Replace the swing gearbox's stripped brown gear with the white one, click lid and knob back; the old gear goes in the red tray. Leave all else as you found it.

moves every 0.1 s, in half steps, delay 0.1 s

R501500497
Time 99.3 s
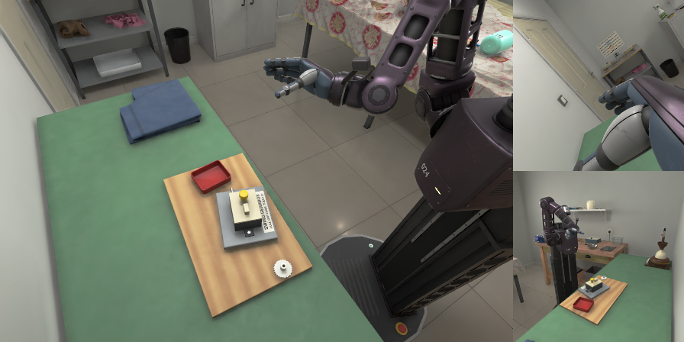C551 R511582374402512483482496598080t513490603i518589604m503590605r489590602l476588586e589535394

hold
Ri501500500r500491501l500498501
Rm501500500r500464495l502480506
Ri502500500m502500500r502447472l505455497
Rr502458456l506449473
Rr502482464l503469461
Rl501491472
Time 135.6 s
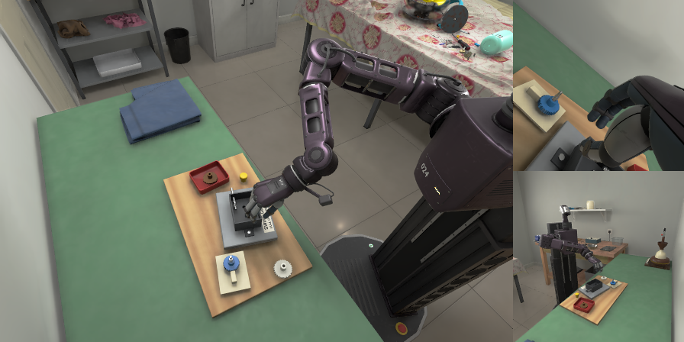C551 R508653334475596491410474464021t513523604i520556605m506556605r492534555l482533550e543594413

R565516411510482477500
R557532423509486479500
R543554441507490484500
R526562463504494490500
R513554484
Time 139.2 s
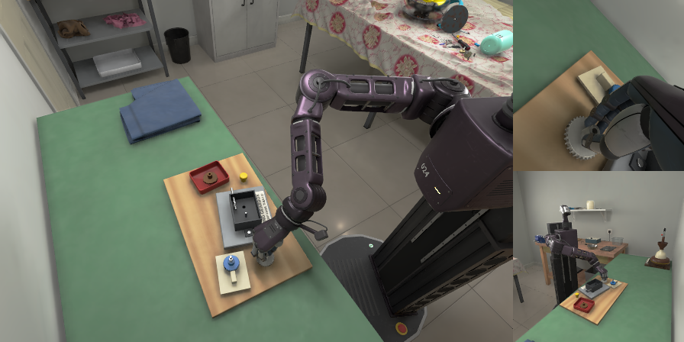C551 R511674323494600497413493451006t513529604i520548605m505548606r492534553l482533548e540604397

R498432505500504500500t500510497r500500498
R495422515500512500500r500500498l500500498
R489424526500518500500
R484444539500526500500r500500498l500501498e509458522
R478466548500532500500e508470520
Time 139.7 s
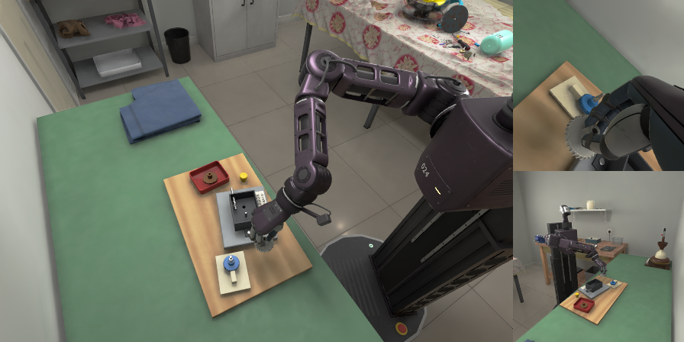C551 R508658328494600497408493461006t513529605i520547605m505548606r492533550l482534545e541593402

R474484554500536500500r500500498l500501498
R473494554501538502500
R473498554501538502500
R474500554500538500500r500501499l500501499
R477500550500536500500
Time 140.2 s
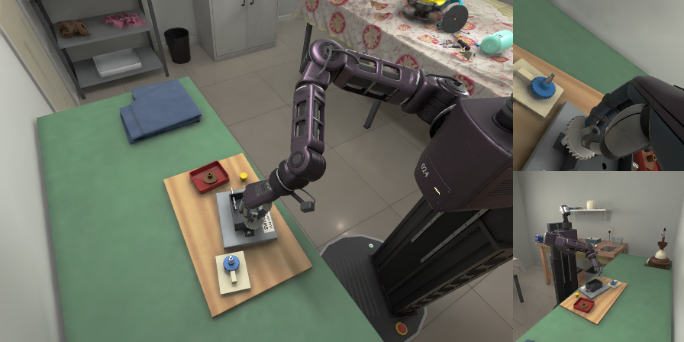C551 R502656340493600499401493489006t513529605i520547605m505548606r492533548l482535544e542591406

R480502545502532499500
R484512535502524499500e501498502
R489522522500514500500r499501499e500490489
R495526509501508502500e499498492
R501522502e497506493
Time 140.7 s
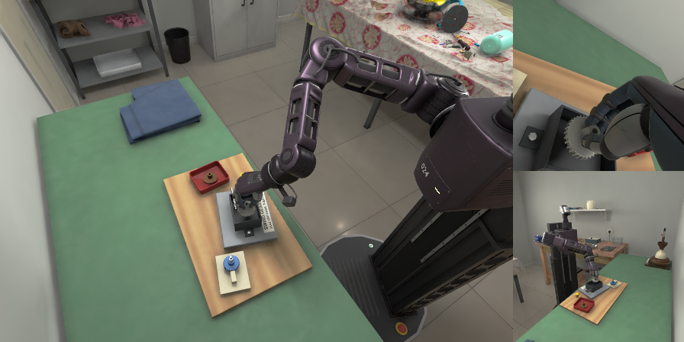C551 R498659349493600500401493510006t513529605i520547605m505548606r492535547l482536543e543591408

R504516498
hold
hold
hold
R501500497503500497500
R501502497505500496500
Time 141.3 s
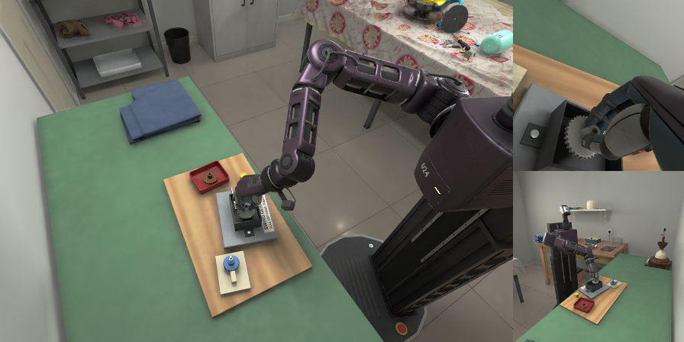C551 R498662349493600501401493511006t513529605i520547605m505548606r491535547l482536543e542592406

R501506497505500496500
R501508497503500497500t499511496r500501500
R501510497
R502512499
R502518499
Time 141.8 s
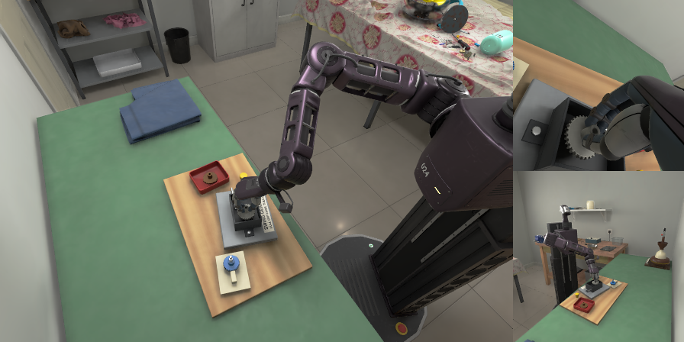C551 R497664349496600503401496511006t512529604i520547605m505548606r491536547l482536543e542593405

R502522499
R503522497
R501516497
R502508499
hold
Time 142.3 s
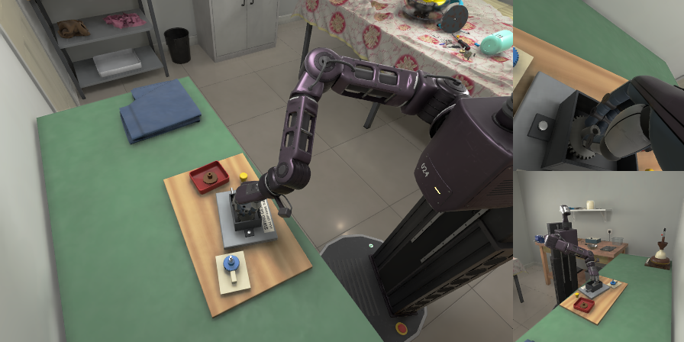C551 R497669349496600503401496511006t512529604i520547605m505548606r491536547l482536543e541596404

R504500498
hold
hold
Rt500505499i500498500m500497499
Rt500501500i500499500m500499500
